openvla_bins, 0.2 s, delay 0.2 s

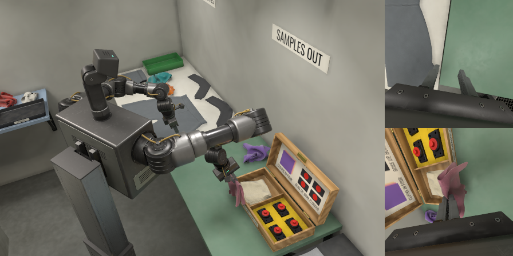R 198 243 1635, 47 59 65, -80 60 3, 3. L -95 6 2014, 25 63 74, 32 67 -67, 46. Base. Camera 1376, -9 -78 -61

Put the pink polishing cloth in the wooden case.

140 129 134 126 125 134 2 128 128 128 128 128 128 107 128 128 128
